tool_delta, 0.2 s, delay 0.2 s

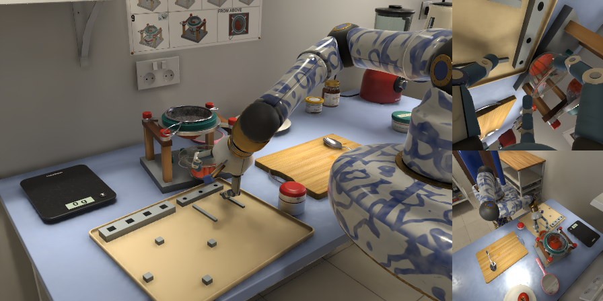R -11 456 869, -31 74 60, -34 -67 66, 85, tips 0 -54 147, 42 25 147, -42 24 147. Base. Camera 526, 1 42 91, 100 -1 0

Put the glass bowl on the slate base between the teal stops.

R500523521500500500498t500503499i501500499m499502500 B500500500
